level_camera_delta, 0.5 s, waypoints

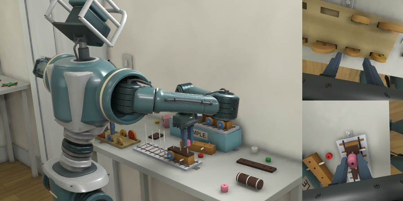R 107 657 1593, 0 100 0, -74 0 -67, 23. L -238 699 1878, 1 100 0, 67 -1 -74, 50. Base. Camera 762, -2 29 96, 100 6 0

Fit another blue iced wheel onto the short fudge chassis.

R499524501500500501499 L499531500500500500493 B501500500
